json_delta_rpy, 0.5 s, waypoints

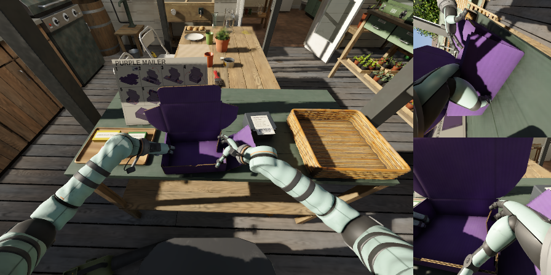R 468 -38 74, 6 75 -66, 99 -12 -5, 81, tips 11 -32 89, 14 107 91, -12 99 104. L 496 163 20, 41 -10 -91, -11 98 -16, 6, tips 10 -29 103, 17 -47 103, 4 -49 104. Base. Head 0 45. Camera 125 -3 579, 63 0 -78, 0 -100 0

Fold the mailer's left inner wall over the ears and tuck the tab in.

{"right": {"position": {"x": -0.2, "y": 0.9, "z": 48.4}, "rotation": {"roll": 0.3, "pitch": 0.5, "yaw": 0.0}, "thumb": {"thumb_x": 0.0, "thumb_y": -0.3, "thumb_z": -0.2}, "index": {"index_x": -2.0, "index_y": 0.0, "index_z": 0.0}, "middle": {"middle_x": 0.8, "middle_y": -0.8, "middle_z": 0.5}}, "left": {"position": {"x": 2.6, "y": 2.4, "z": -14.9}, "rotation": {"roll": -0.6, "pitch": -0.7, "yaw": -0.9}, "grip": 0.09, "thumb": {"thumb_x": 2.7, "thumb_y": -0.7, "thumb_z": 0.5}, "index": {"index_x": 0.0, "index_y": -3.0, "index_z": 0.9}, "middle": {"middle_x": 0.0, "middle_y": -1.2, "middle_z": 1.0}}, "head": {"pan": 0.1, "tilt": 0.0}}
